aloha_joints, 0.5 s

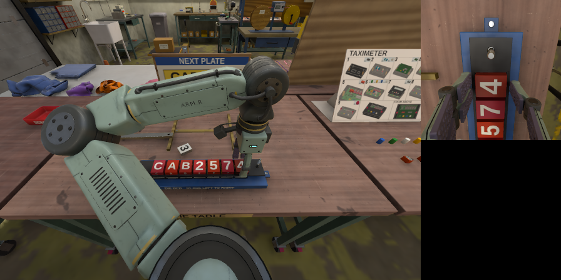R joints -53 106 57 133 -124 -101 1, 496 -94 66, 1 0 -100, -100 -1 -1, 56. Torso joints 547. Base. Head 0 45. Camera 237 0 420, 71 0 -71, 0 -100 0
[-0.920, 1.842, 0.997, 2.325, -2.164, -1.770, 0.019, 0.47, 0.547, 0.000, 0.000, 0.000, -0.002, 0.783]

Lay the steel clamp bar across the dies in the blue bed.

[-0.924, 1.852, 0.963, 2.292, -2.191, -1.801, 0.035, 0.32, 0.547, 0.000, 0.000, 0.000, -0.003, 0.783]
